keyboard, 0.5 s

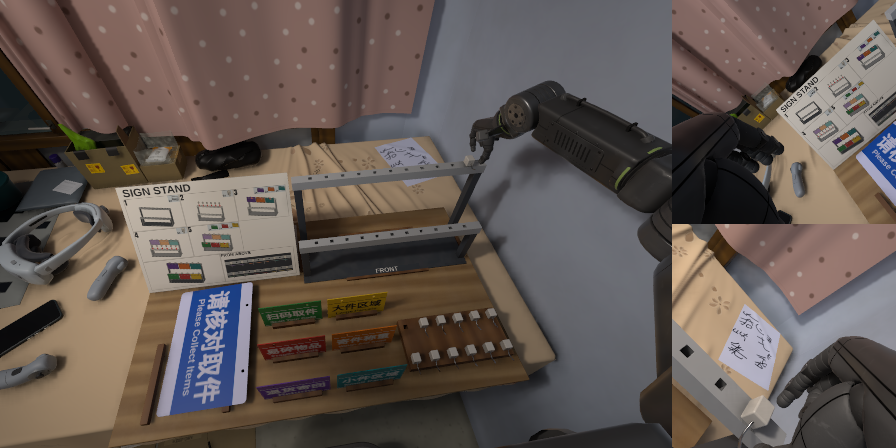R 335 449 591, 12 99 4, -16 -2 99, 19, tips 13 17 104, 13 62 105, 6 37 62, -8 34 55, -18 33 50. L -411 239 80, 0 100 0, 14 0 -99, 81, tips 13 10 103, 18 -89 104, 3 -90 105, -11 -90 102, -24 -88 86. Base. Head -8 50. Camera 821, 0 77 64, 100 0 0

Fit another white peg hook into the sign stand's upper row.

R> a29 f64 s93 x1 L> d1
